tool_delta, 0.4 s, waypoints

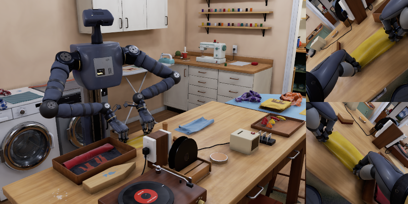R -180 717 1532, 6 100 2, 83 -4 -55, 0, tips 14 43 124, 20 52 126, 4 50 125, -13 47 122, -28 49 109. L -62 716 1644, -3 100 -6, -56 3 83, 0, tips 14 -44 125, 20 -53 126, 4 -52 126, -12 -47 121, -28 -48 109. Base. Camera 734, -1 30 95, 100 2 0

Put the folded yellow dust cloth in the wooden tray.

R499508479498500500500t505529486i500480492m501494497r500500500l500500500 L498492480502499499500t504471486i498519492m501509495r500500500l500500500 B500500500
